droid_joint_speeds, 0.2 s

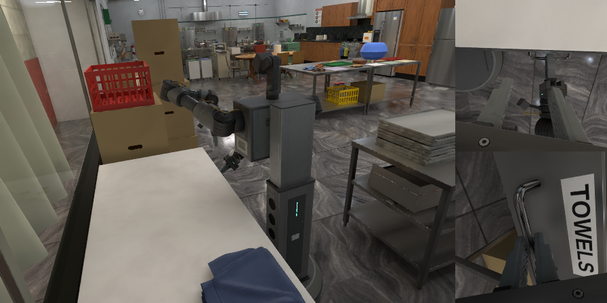R joints 58 10 -104 75 -13 2 -33, 489 123 706, 7 81 -58, 5 57 82, 10. L joints 112 29 -108 135 -69 3 89, 411 174 961, 9 -6 -99, 96 -26 11, 44. Torso joints 705. Base. Camera -1117 763 1604, 84 -37 -40, -42 -91 -5

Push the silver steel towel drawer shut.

[-0.01, -0.07, 0.01, -0.07, -0.01, 0.00, 0.01, 1.00, 0.00, -0.01, 0.00, 0.00, 0.00, 0.00, 0.01, 0.60, 0.000, 0.000, 0.000, 0.00]
